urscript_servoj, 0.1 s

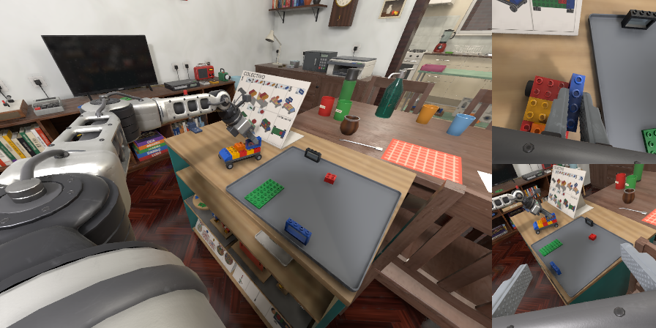R joints 66 67 -16 135 -73 66 13, 340 -135 381, 51 77 -38, 85 -53 4, 110. L joints 82 75 -87 74 -76 50 -23, 556 492 95, 59 -18 -79, -28 -96 2, 14. Torso joints 320. Base. Head 46 36. Camera 101 63 429, 56 58 -59, 72 -70 0
servoj([1.1553, 1.1756, -0.2814, 2.3624, -1.2785, 1.1477, 0.2234]) # right
rq_move(0) # right
servoj([1.4383, 1.3040, -1.5127, 1.2829, -1.3268, 0.8753, -0.3984]) # left
rq_move(222) # left
set_torso([0.320])
set_base([0.000, 0.000, 0.0000])
set_head([0.8018, 0.6287])

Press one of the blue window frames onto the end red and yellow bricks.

servoj([1.4306, 1.3015, -1.5124, 1.2777, -1.3203, 0.8706, -0.4072]) # left
rq_move(255) # left
